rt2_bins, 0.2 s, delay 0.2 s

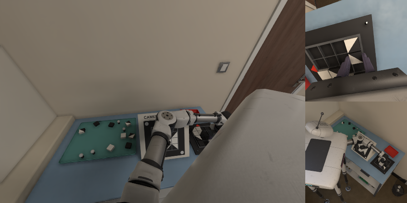R 270 -619 36, 0 0 -100, -83 55 0, 35. Base. Head -40 37. Camera 236 -56 668, 61 -52 -60, -65 -76 0

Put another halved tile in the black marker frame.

0 128 128 128 128 128 128 147 128 128 128 128 128
